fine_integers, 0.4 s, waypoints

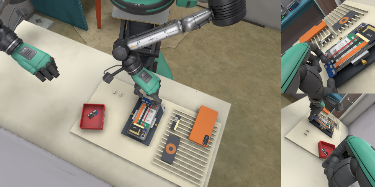R 536 -207 129, 5 19 -98, 27 94 20, 0, tips 21 44 80, 18 47 124, 6 44 74, -10 40 67, -23 39 60. L 528 115 29, 13 8 -99, -39 -91 -13, 23, tips 17 -20 107, 16 -73 108, 7 -44 70, -10 -40 60, -22 -41 54. Base. Camera 836 132 720, -43 -6 -90, -18 98 2
53573,-20744,12889,4275,30700,3136,0,2145,4423,8048,1757,4675,12420,599,4375,7424,-1034,4027,6659,-2253,3864,6015,52820,11471,2915,-29682,6177,-1721,2327,1662,-2019,10692,1638,-7321,10823,667,-4371,7026,-983,-3998,6048,-2204,-4081,5429,0,0,0

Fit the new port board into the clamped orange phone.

53580,-20744,12881,4276,30702,3137,0,2142,4437,8057,1739,4752,12479,598,4375,7415,-1032,4028,6650,-2234,3858,6040,52643,11496,2929,-30161,4211,-1495,2228,1661,-2121,10592,1640,-7311,10723,667,-4376,7354,-997,-4043,6453,-2165,-3979,5852,1,-1,0
